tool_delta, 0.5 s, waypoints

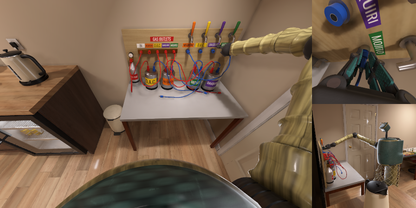R 618 339 975, 46 33 83, 59 -81 0, 19. Base. Camera 687, 0 72 69, 100 0 0

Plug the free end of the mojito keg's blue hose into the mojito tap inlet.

R511494511501501499481 B500500499
